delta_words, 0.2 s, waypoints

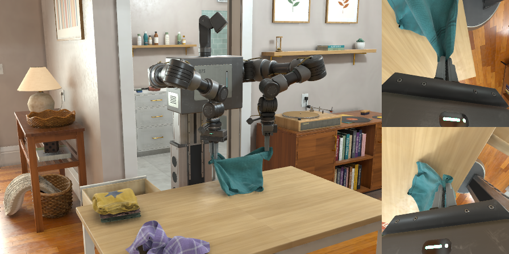R 94 492 1705, 0 100 0, -89 0 46, 6. L 351 492 1831, 0 100 0, 13 0 99, 3. Base. Camera 1445, 0 21 98, 100 1 0

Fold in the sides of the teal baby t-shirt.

R left 2 up 6 near 2 cw 2 open 2 L right 3 up 5 away 1 ccw 2 close 3
